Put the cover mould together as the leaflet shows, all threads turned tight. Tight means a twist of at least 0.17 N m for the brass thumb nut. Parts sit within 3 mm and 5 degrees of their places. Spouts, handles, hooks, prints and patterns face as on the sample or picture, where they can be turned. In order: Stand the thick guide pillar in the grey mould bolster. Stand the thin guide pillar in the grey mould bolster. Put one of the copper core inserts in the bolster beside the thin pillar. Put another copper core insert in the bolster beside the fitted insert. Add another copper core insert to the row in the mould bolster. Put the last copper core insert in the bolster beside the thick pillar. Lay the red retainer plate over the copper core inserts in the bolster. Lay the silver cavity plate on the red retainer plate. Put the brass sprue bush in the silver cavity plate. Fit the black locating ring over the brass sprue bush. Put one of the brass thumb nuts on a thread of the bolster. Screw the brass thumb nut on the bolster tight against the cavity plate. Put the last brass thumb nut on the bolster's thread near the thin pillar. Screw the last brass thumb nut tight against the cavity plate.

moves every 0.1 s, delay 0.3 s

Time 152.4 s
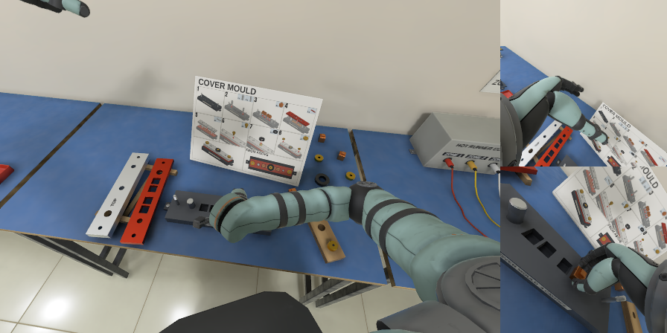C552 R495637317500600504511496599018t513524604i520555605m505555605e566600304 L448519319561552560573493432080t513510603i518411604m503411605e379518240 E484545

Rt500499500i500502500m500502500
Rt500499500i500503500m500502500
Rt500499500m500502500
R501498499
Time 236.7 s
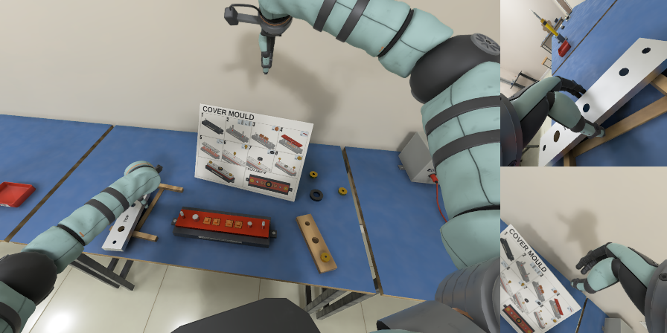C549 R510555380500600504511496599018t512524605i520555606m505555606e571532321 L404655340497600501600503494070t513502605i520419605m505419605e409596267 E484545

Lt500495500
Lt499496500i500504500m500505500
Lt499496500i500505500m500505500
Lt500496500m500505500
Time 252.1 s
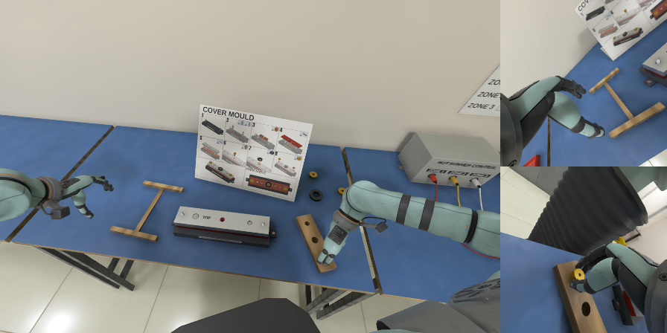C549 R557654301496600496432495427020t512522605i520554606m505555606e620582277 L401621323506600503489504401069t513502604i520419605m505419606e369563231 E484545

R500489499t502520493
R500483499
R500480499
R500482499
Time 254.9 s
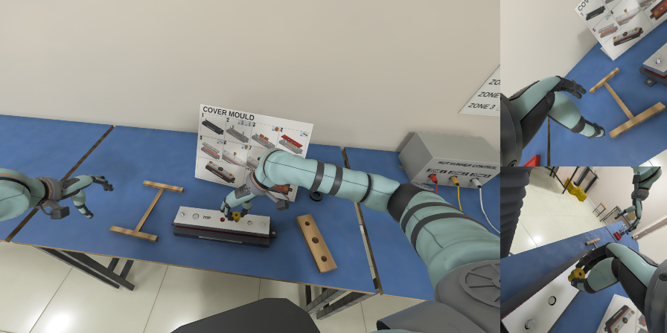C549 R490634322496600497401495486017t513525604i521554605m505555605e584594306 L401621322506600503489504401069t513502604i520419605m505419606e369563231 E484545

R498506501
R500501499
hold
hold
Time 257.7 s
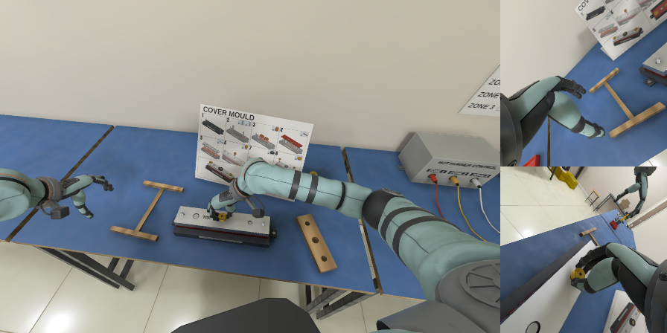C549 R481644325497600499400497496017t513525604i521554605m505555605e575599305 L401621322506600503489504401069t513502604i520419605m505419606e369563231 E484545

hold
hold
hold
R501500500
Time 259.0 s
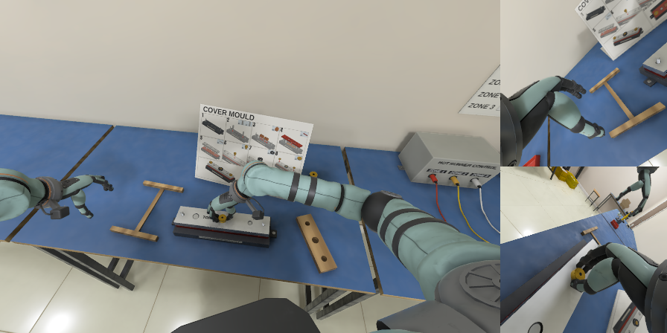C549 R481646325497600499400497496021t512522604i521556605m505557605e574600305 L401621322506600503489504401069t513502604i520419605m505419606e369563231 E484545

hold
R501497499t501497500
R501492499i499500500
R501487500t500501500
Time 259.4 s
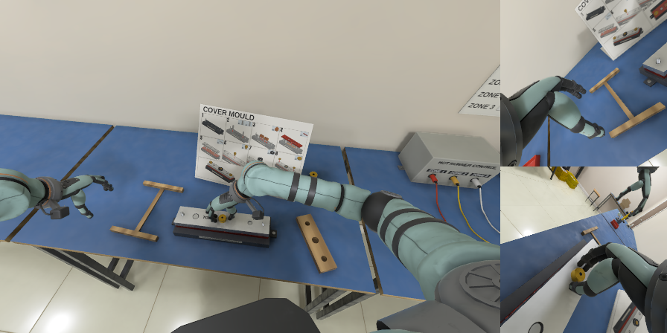C549 R481646325497600499400497496031t512518604i521561605m505562605e574600305 L401621322506600503489504401069t513502604i520419605m505419606e369563231 E484545

R501485499t500502500e500497503
R501486499
R501491500t500502500m501500500
hold
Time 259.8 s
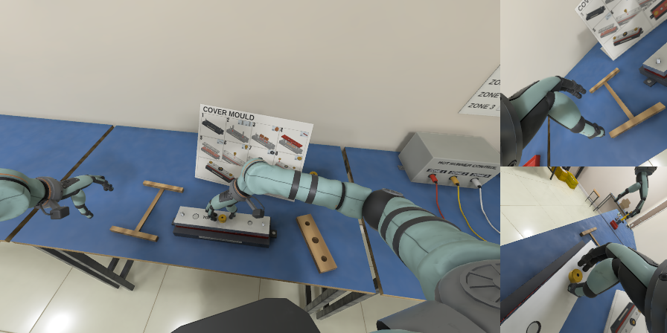C549 R481643325497600499400497496035t513514604i520562605m505562605e575599305 L401621322506600503489504401069t513502604i520419605m505419606e369563231 E484545

hold
hold
Rt500499500i500501500m500499500
Rt500494501i499508501m499492495
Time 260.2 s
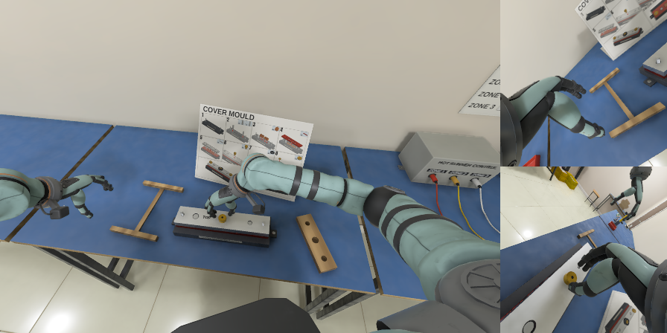C549 R481639325497600499400497496032t513517604i520562605m506562605e575598306 L401621322506600503489504401069t513502604i520419605m505419606e369563230 E484545

Rt500484501i497518501m498482483
Rt500477500i496523499m499477467
Rt500479498i495519497m501484464
Ri496510497m501494476
Rt500494498
Rm500500496
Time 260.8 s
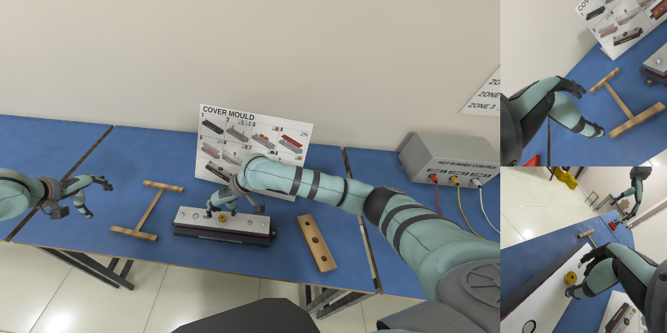C549 R481639325497600499400497496045t513503606i517579606m504543588e575598306 L401621322506600503489504401069t513502604i520419605m505419606e369563231 E484545

hold
hold
hold
hold
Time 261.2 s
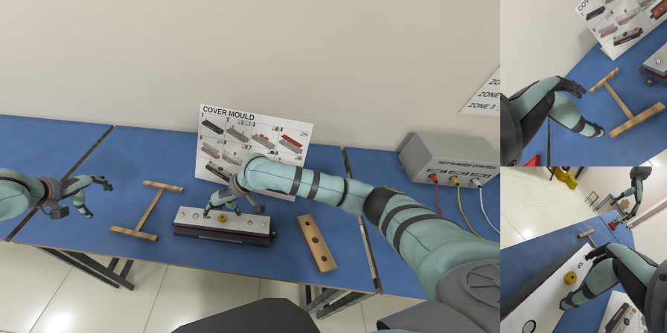C549 R481639325497600499400497496060t513490603i513589604m505537563e575598306 L401621322506600503489504401069t513502604i520419605m505419606e369563231 E484545

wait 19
R505495500499502501500t500510502i499489502
R511491500498505502500
R519491501496510503500t500509501i500490501
R526492502494514503500t500505500i500495500
R529494502493515504500t500504500
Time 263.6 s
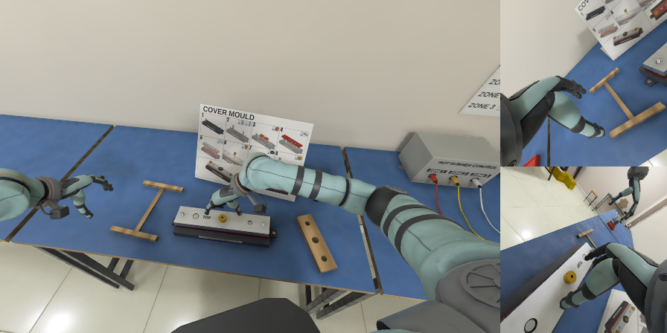C549 R483638325496600498400496499053t513494604i513583605m505537562e576598306 L401621322506600503489504401069t513502604i520419605m505419606e369563230 E484545

R529497502494516504500t500505500i500494500
R528499502494516504500t500501500i500500501
R527500502494516505500i500501500
R527502502495516505500t500499500
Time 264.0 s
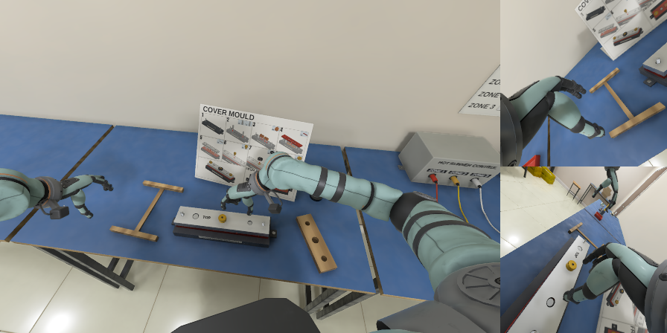C549 R492636326490599492402492517043t513501605i513576605m505537562e587597302 L401621322506600503489504401069t513502604i520419605m505419606e369563230 E484545

R527503502495516504500
R527503502495516504500e520503476
R527504502495516504500
R526504502496516505500
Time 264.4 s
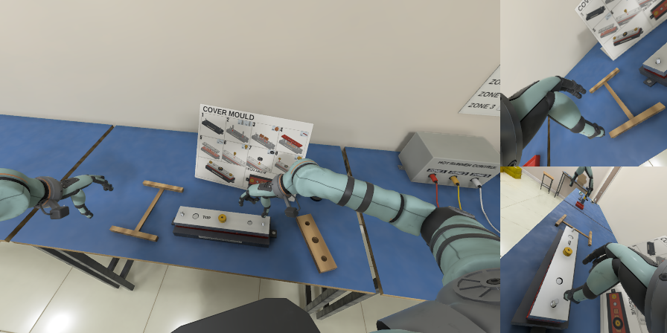C549 R505636328479597486412488545041t513503605i513576605m505537562e599596293 L401621322506600503489504401069t513502604i520419605m505419606e369563231 E484545

R525505502496517505500
R525505502496517504500
R525505503496516504500
R525506503497516505500
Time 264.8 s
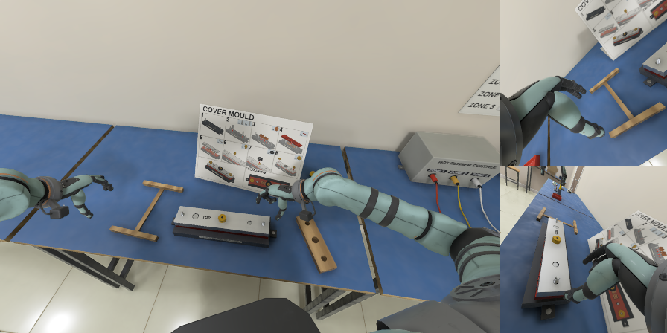C549 R516638329469594486427486567041t513503605i513576605m505537562e608597282 L401621322506600503489504401069t513502604i520419605m505419606e369563231 E484545

R524506503497517505500
R524505503497517505500
R524505504498516505500
R523506504498516505500
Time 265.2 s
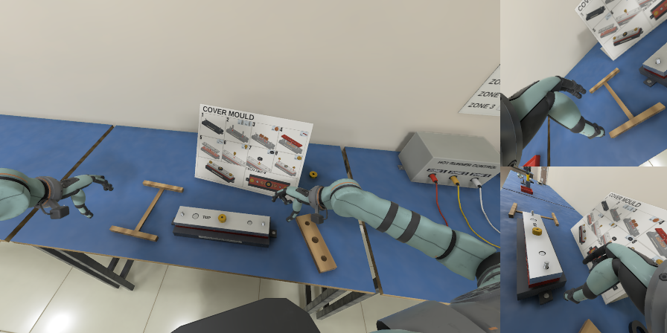C549 R527641331459590489447486584041t513503605i513576605m505537562e614598271 L401621322506600503489504401069t513502604i520419605m505419606e369563231 E484545

R522506504498517505500
R522505505498517505500
R522505505498517505500
R521505506498517505500
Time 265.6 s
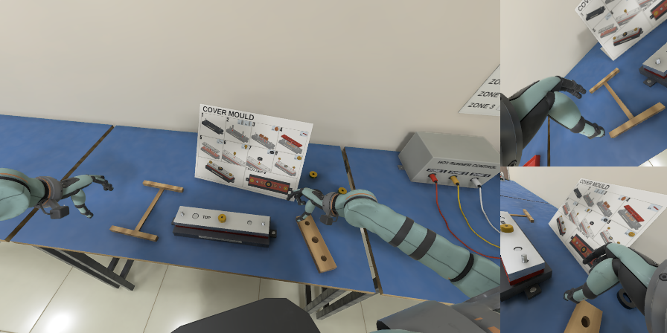C549 R537644334449586497471487595041t513503605i513576605m505537562e616600260 L401621322506600503489504401069t513502604i520419605m505419606e369563231 E484545

R521504506498517505500
R521504506499517505500
R520504507500517505500
R520503508499517505500
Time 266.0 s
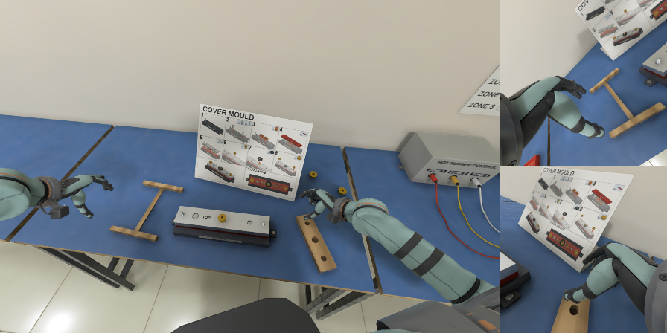C549 R547646337443582508498489599041t513503605i513576605m505537562e613606250 L401621322506600503489504401069t513502604i520419605m505419606e369563231 E484545

R519503509499517505500
R518503509500517505500
R518503510500517505500
R518502511500517505500
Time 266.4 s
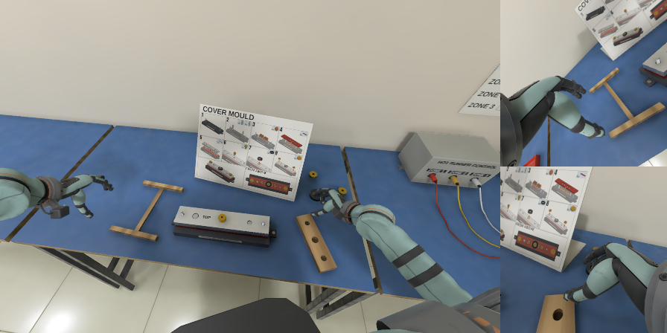C549 R556648341440577522525492597041t513503605i513576605m505537562e606612242 L401621323506600503489504401069t513502604i520419605m505419606e369563231 E484545

R517501511500517505500
R516502512501516505500
R515503513501516505500
R511505510500513504500
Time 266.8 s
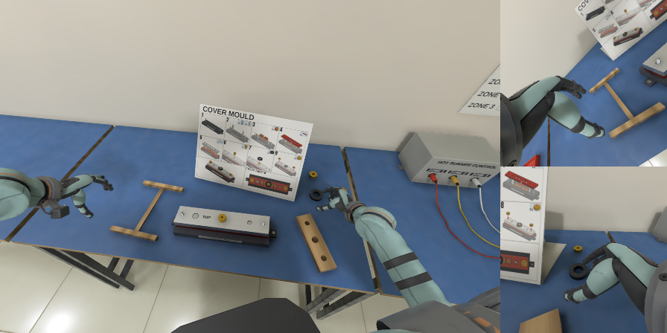C549 R564650347442572537549496587041t513503605i513576605m505537562e596619238 L401621323506600503489504401069t513502604i520419605m505419606e369563231 E484545

R506506507500508502500
R503503503
hold
hold
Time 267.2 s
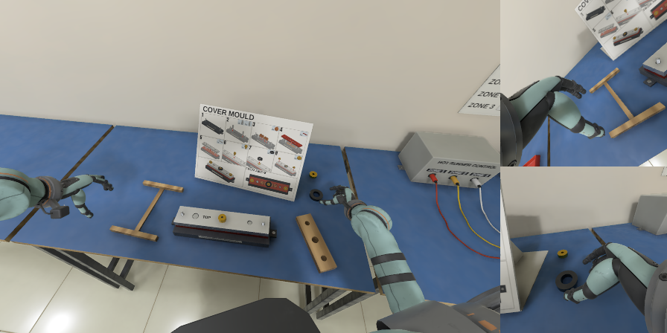C549 R570652352445568549567500575041t513503605i513576605m505537562e585624239 L401621323506600503489504401069t513502604i520419605m505419606e369563231 E484545

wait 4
R500499499
hold
hold
R497503502
R493507505500501500500
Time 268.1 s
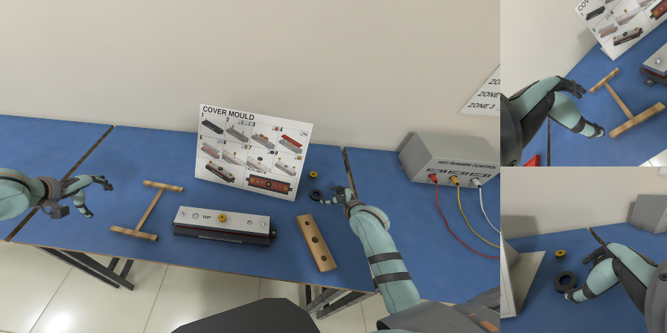C549 R570653353446568550568500574041t513503605i513576605m505537562e583625239 L401621322506600503489504401069t513502604i520419605m505419606e369563231 E484545

R491511508
R489513509
R490511508
R493508506
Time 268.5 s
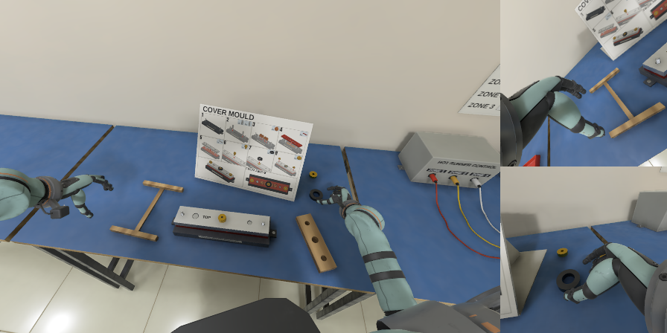C549 R568655354447568550568500573041t513503605i513576605m505537562e581626241 L401621323506600503489504401069t513502604i520419605m505419606e369563231 E484545

R497504503
hold
R500498499
Rt500502500i500497500
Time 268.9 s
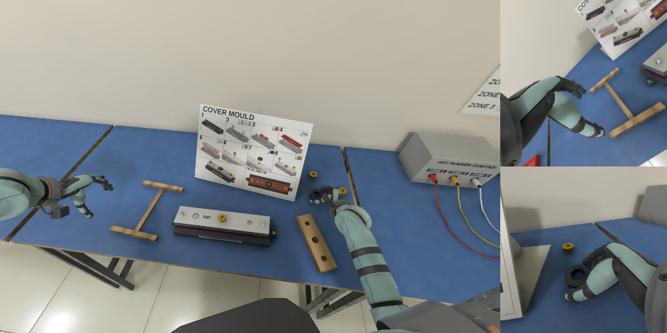C549 R564661358447568550568500573041t513503605i513576605m505537562e576627244 L401621322506600503489504401069t513502604i520419605m505419606e369563231 E484545

Rt500504500i500494500
Rt500504500
Rt500504500i500494500
Rt500503500i500495500
Rt500503500i500495500
Rt500503500i500495500
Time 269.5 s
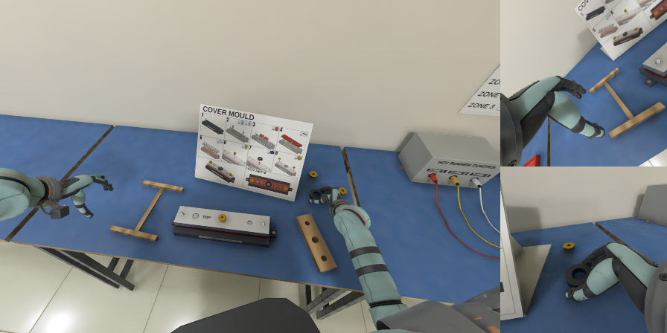C549 R564661358447568550568500573036t513505605i513571605m505537562e576627245 L401621322506600503489504401069t513502604i520419605m505419606e369563231 E484545

Rt500504500i500499500
Rt500503500i500497500
Rt500507499i501493499m500500498
R501498500t500510499i501488498m500500497
R501494500
R501488499t501512499i501488498m500500497
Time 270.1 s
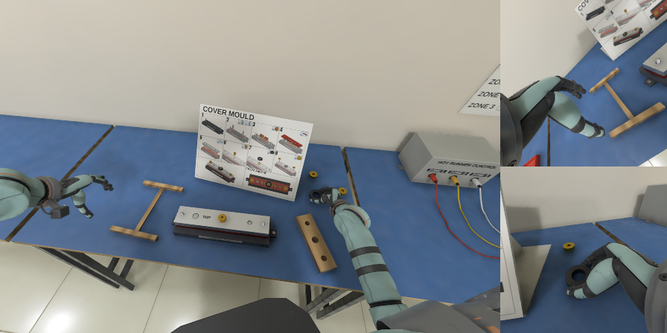C549 R564661358447568550568500573030t513509605i513566605m505537562e576627245 L401621322506600503489504401069t513502604i520419605m505419606e369563231 E484545

R501484499
R501480499m500500497
R500481499
R500485499
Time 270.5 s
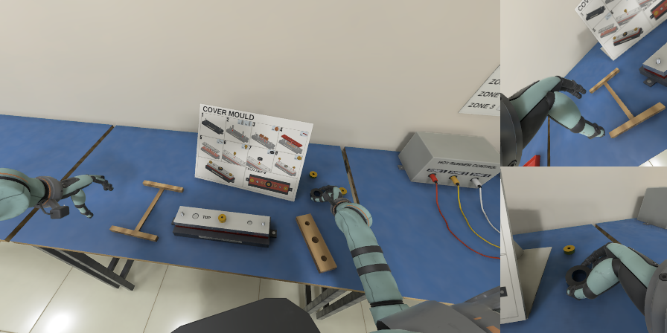C549 R564657358447568550568500573028t512510604i513564605m505537558e576627245 L401621322506600503489504401069t513502604i520419605m505419606e369563231 E484545

R500491499m500500498
hold
R501498499
Rm500501498
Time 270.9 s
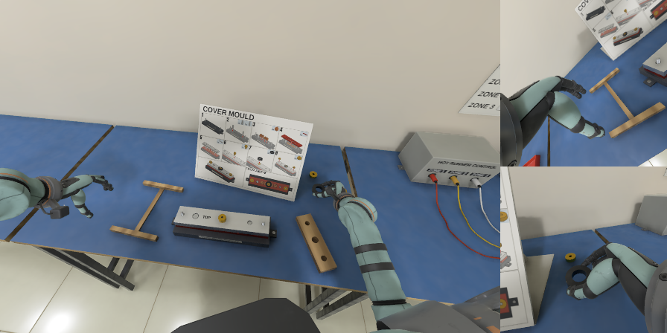C549 R564651358447568550568500573028t512510604i513564605m505537556e576627245 L401621322506600503489504401069t513502604i520419605m505419606e369563231 E484545

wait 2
R498497494500498500500
R494495489500496500500
R487493482500494500500
R480491476501491500500
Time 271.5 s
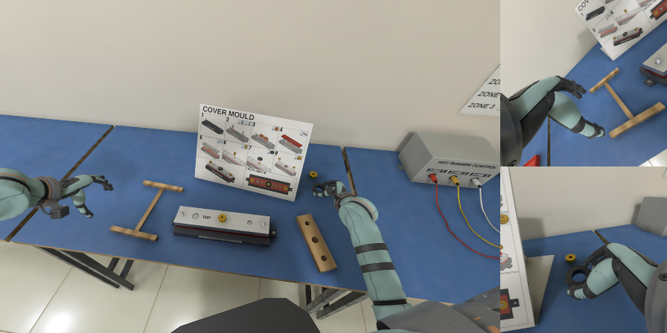C549 R564650358447568550568500573029t512510604i513564605m505538553e576627245 L401621322506600503489504401069t513502604i520419605m505419606e369563231 E484545

R471489475501487500500
R464488476500485500500
R459488480500484500500
R456488485500484501500
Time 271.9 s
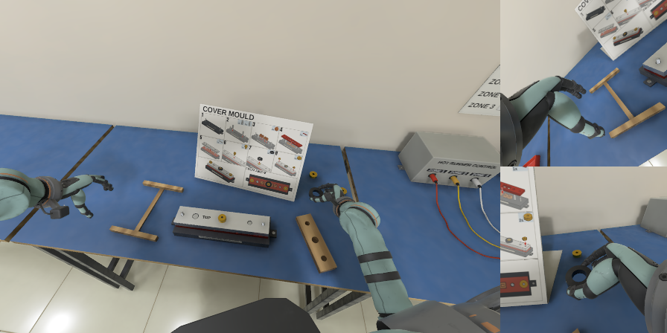C549 R558648350443568545561499579029t512510604i513564605m505538553e579626238 L401621322506600503489504401069t513502604i520419605m505419606e369563231 E484545

R455489488500485501500
R454489489500485500500
R453490490500486500500
R453491491499486501500
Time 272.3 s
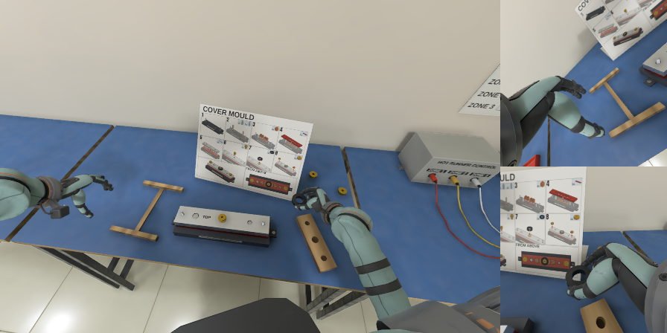C549 R542644342435569533544499590029t512510604i513564605m505538553e581625236 L401621323506600503489504401069t513502604i520419605m505419606e369563231 E484545

R453492491499486501500
R453493490500487500500
R454494490500488500500
R455495490499488501500e489501521
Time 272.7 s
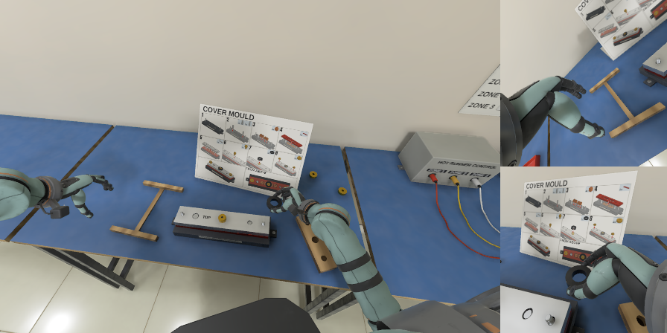C549 R519640336429569516521499598029t512510604i513564605m505538553e578627242 L401621323506600503489504401069t513502604i520419605m505419606e369563231 E484545

R459497490499489500500e497499525
R465500490500490500500e498499523
R471502491500492500500e494500515
R477503493500494500500
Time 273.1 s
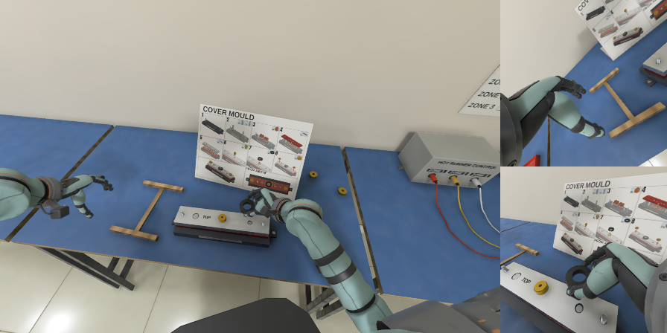C549 R498638331427569502502500600029t512510604i513564605m505538553e572628249 L401621322506600503489504401069t513502604i520419605m505419606e369563231 E484545

R485506494500496501500t503512499i501489499
R491507496499497501500
R497503498
R501500499500500500500
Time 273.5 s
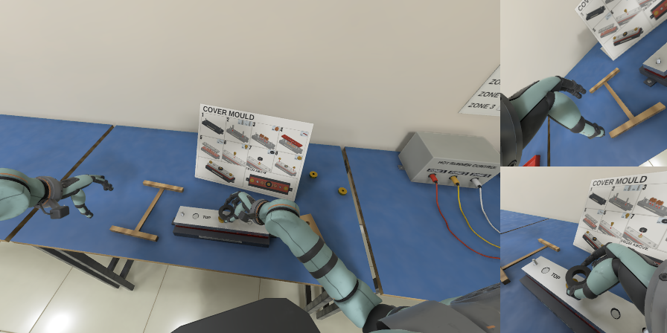C549 R484640327428569493490500600029t512510604i513564605m505538553e569628256 L401621322506600503489504401069t513502604i520419605m505419606e369563231 E484545

hold
Rt500512499
hold
hold
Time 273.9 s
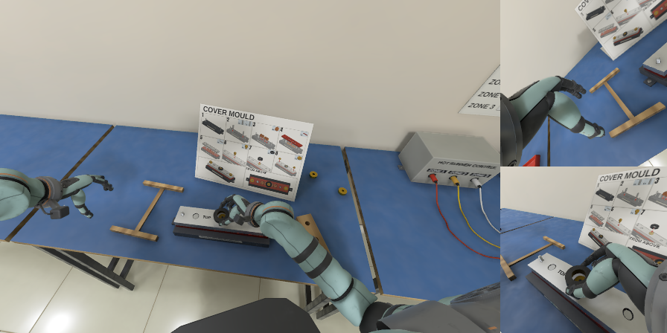C549 R481642326428569490487501599029t514510604i512565605m505538553e568628257 L401621322506600503489504401069t513502604i520419605m505419606e369563231 E484545

hold
hold
hold
R502500499502500499500
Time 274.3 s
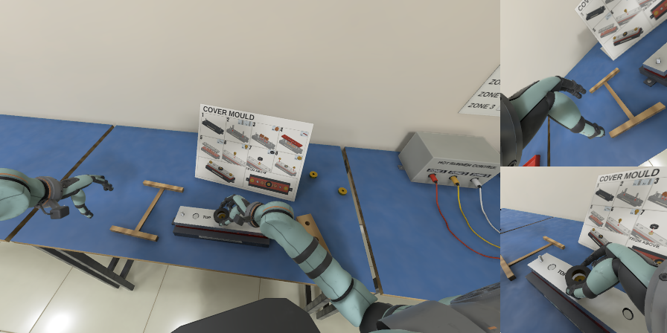C549 R481642326428569490488501599029t514510604i512565605m505538553e568628257 L401621322506600503489504401069t513502604i520419605m505419606e369563231 E484545

R503501499503500499500
R502502499
R501504499
R501504499
R501504499
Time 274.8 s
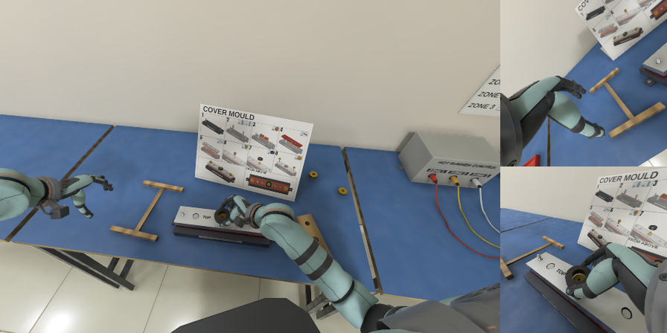C549 R481643326429570492488499599029t513510604i512565605m505538553e569628256 L401621322506600503489504401069t513502604i520419605m505419606e369563231 E484545

R501504500
R501503500
R501501499t499511499
hold
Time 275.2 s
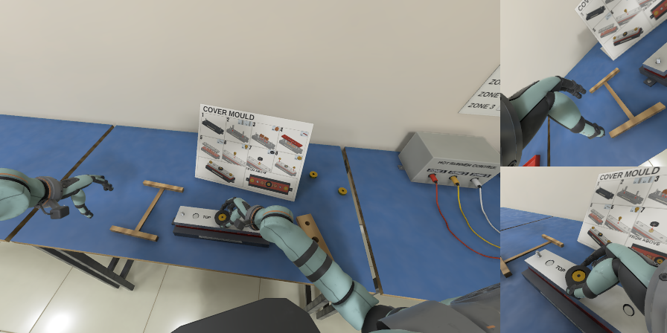C549 R481645326429570492488499599029t513510604i512565605m505538553e569628255 L401621322506600503489504401069t513502604i520419605m505419606e369563231 E484545

hold
hold
hold
R501498499t500509500i501491499
Rt500503500i500497500
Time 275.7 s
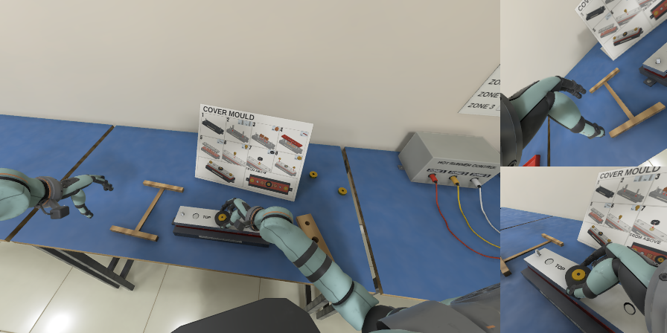C549 R481646326429570492488498599029t513510604i513565605m505538553e569628255 L401621322506600503489504401069t513502604i520419605m505419606e369563231 E484545

Rt500499500i500501500
Rt500499500i500501500
Rt500498500i500502500
R501499500t500498500i500502500
Rt500495500i500507500m500500501
Rt500495500i500507500m500499504
Rt499497500m500498506
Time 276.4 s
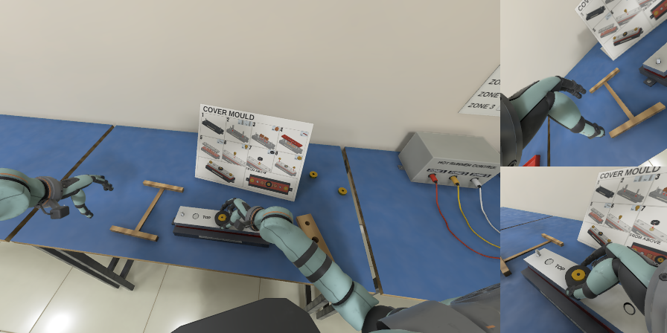C549 R481646326429570492488499599032t513508605i512567606m505538553e569628255 L401621322506600503489504401069t513502604i520419605m505419606e369563231 E484545

Rt499500500m500499506
R501498499m500500505
R501495499t500501500
R501491499m500500502
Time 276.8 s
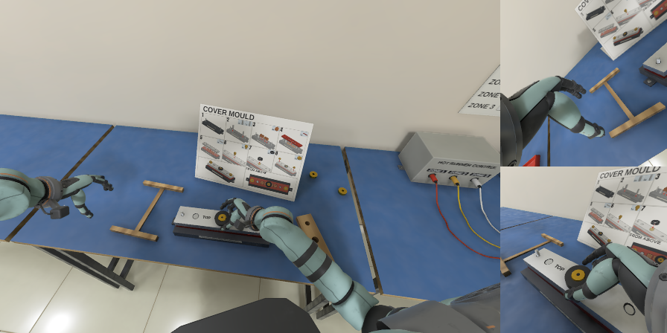C549 R481646326429570492488499599039t513503605i512574606m505536558e569628255 L401621322506600503489504401069t513502604i520419605m505419606e369563231 E484545

R501487499
R501484500m500500501
R501486500
R501490499
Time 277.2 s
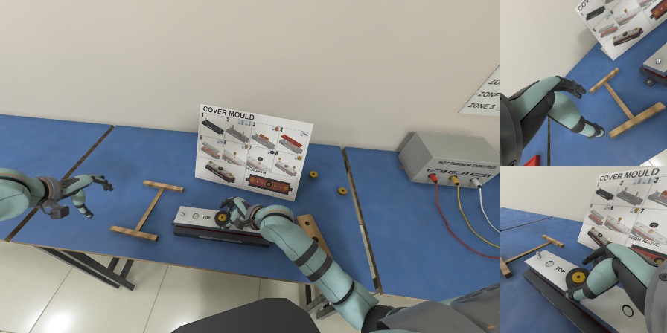C549 R481644326429570492488498599039t513504605i512574606m505537561e569628255 L401621322506600503489504401069t513502604i520419605m505419606e369563231 E484545

R501494499
hold
hold
Ri501501500m500500501
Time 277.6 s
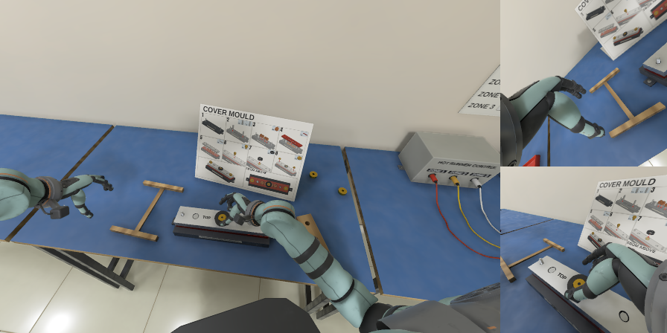C549 R481639326429570492488498599039t513504605i512574606m505537562e568628256 L401621322506600503489504401069t513502604i520419605m505419606e369563231 E484545

Rt500497500i502505500m500501510
Rt500491500i504510500m499510528
Rt500487499i505512499m499535539
Rt500489499i506509499m500546532
Ri504505499m501542515
Rt500497499m501524502
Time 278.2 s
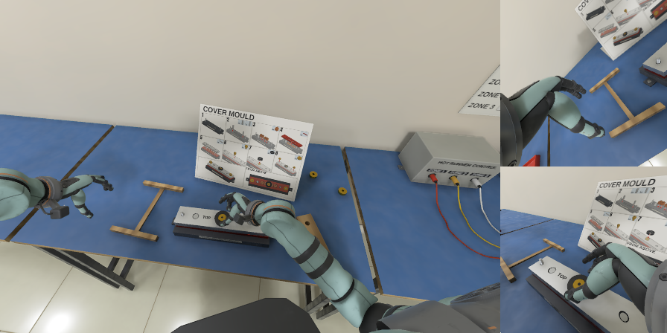C549 R481639326429570492488498599042t513503605i514577606m505536568e568628256 L401621322506600503489504401069t513502604i520419605m505419606e369563231 E484545

Rm501511499
hold
hold
R508497500500497499500t500507502i500498501m500498500
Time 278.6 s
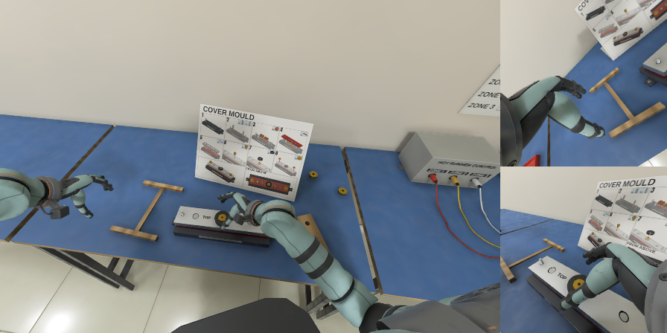C549 R481639326429570492488499599081t513490603i520589604m505585606e568628256 L401621322506600503489504401069t513502604i520419605m505419606e369563231 E484545

R516496502501494497500t500513501i500492501m500492500
R526497504502491495500t500516501i500488501m500488500
R536497505502488494500i500488500m500488500
R543498506502486493500t500510500i500490500m500488500
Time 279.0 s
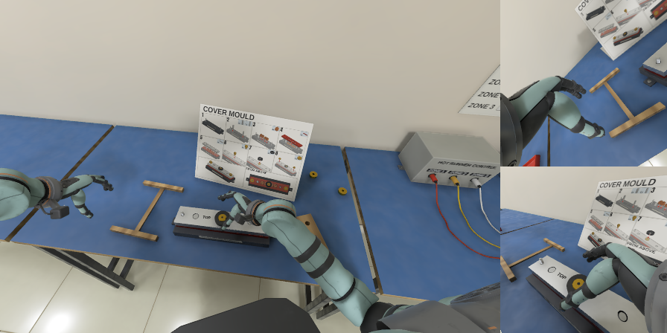C549 R483639326430570491486499599081t512491603i520589605m505589605e570628258 L401621322506600503489504401069t513502604i520419605m505419606e369563231 E484545

R547499507503485492500t500505500i500491500m500490500
R549499507504484491500t500505500i500499500m500499500
R550500507504484491500t500509500i500498500m500498500
R550501508505484492500t500501500i500498500m500497500e536466510
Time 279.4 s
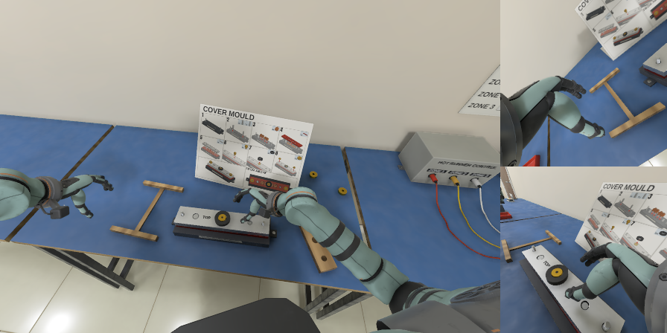C549 R497638328439577482469498595055t513507605i520574606m505575605e587621266 L401621322506600503489504401069t513502604i520419605m505419606e369563231 E484545

R550501509505484492500t500501500m500497500e528470506
R549501509506484492500t500497500m500498500
R549501510506485492500
R549502512507485492500
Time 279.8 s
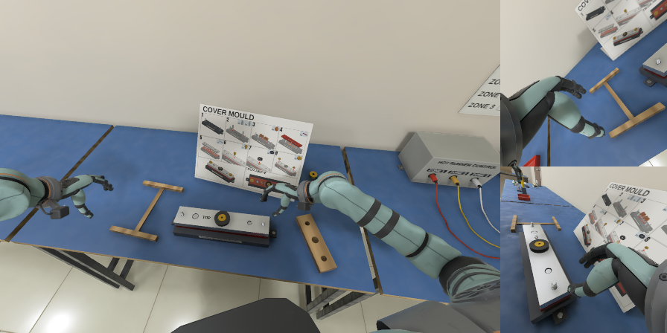C549 R517639331453585475449497586044t513514605i520570606m505571605e606605273 L401621322506600503489504401069t513502604i520419605m505419606e369563231 E484545

R548501514508484492500
R547502515508485493500e504491504
R547502517508485493500e501495505
R546502518509485493500
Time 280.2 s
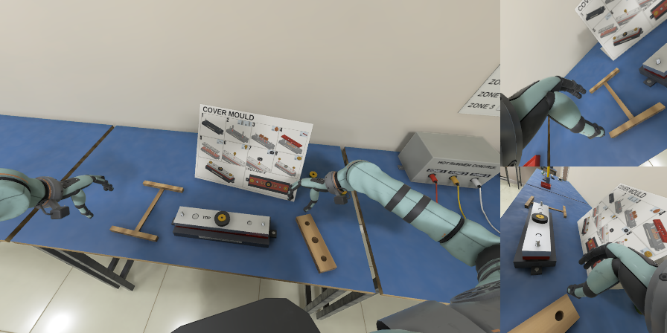C549 R543641337472593475428497569044t512512605i520568606m505568605e615594274 L401621322506600503489504401069t513502604i520419605m505419606e369563231 E484545

R545502520509485493500
R544504523509485493500
R542504525510486494500
R536506525509487495500
